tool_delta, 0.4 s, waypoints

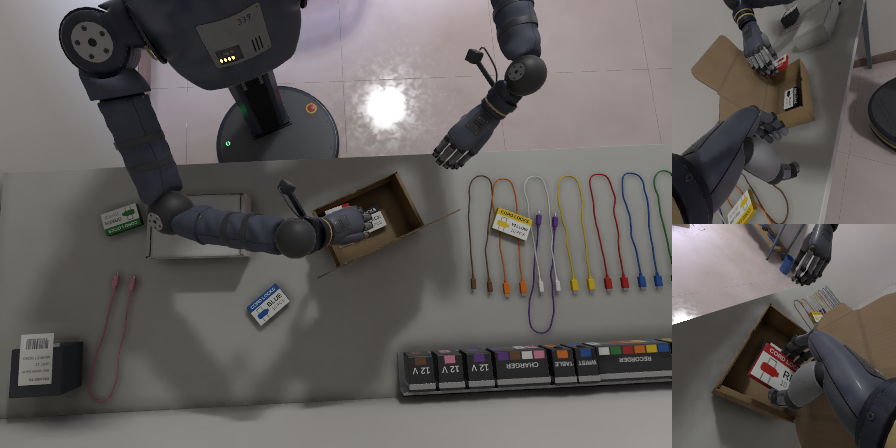R 26 850 119, 0 100 -1, 92 0 39, 55, tips 15 12 124, 21 82 126, 4 82 125, -13 82 122, -27 79 109. L 274 841 305, -6 100 -6, 70 9 71, 47, tips 15 -16 124, 21 -77 125, 4 -77 125, -13 -78 122, -27 -80 109. Base. Camera 1778, 1 99 14, 100 -1 0

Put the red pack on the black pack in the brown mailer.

R501567542499500496485t500512499i500495500m499495499r500498500l500500500 L500500500500500500499t500500500i500500500m500500500r500500500l500500500 B500500500
